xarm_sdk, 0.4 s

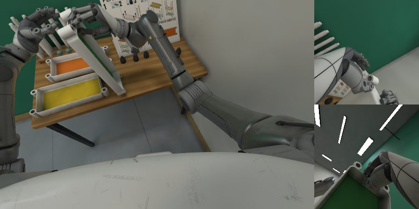R 566 220 329, -27 96 -10, -3 9 100, 0, tips 18 44 133, 24 58 135, 7 56 134, -11 47 60. L 621 297 332, 26 -94 20, -96 -27 -5, 46, tips 14 -20 134, 25 -82 135, 6 -82 135, -11 -43 71. Base. Head -6 61. Camera 119 -4 589, 48 -5 -88, -10 -100 0
right.set_servo_cartesian([565.8, 220.1, 328.6, 95.7, 0.3, -164.4])
right.set_gripper_position(0)
right.move_thumb(17.5, 43.7, 132.9)
right.move_index(24.0, 57.9, 135.0)
right.move_middle(7.1, 56.3, 134.4)
right.move_ring(-10.7, 46.8, 60.3)
left.set_servo_cartesian([621.5, 297.0, 331.6, -14.8, -77.8, 120.3])
left.set_gripper_position(376)
left.move_thumb(13.6, -19.9, 133.8)
left.move_index(25.4, -82.1, 135.3)
left.move_middle(6.4, -81.9, 135.0)
left.move_ring(-10.9, -43.5, 71.5)
base.move(0.0, 0.0, 0.0)
head.move(-5.7, 61.3)

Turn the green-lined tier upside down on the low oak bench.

right.set_servo_cartesian([566.3, 219.9, 327.9, 95.7, 0.2, -164.4])
right.move_thumb(19.5, 82.7, 109.9)
right.move_index(20.6, 35.8, 123.8)
right.move_middle(4.2, 35.7, 121.4)
right.move_ring(-10.7, 46.2, 60.4)
left.set_servo_cartesian([630.1, 277.6, 330.7, -0.1, -76.0, 105.2])
left.set_gripper_position(375)
left.move_thumb(13.8, -19.7, 133.9)
left.move_index(25.6, -81.5, 135.5)
left.move_middle(6.4, -82.2, 135.2)
left.move_ring(-10.5, -43.4, 71.6)
base.move(0.1, 0.0, 0.0)
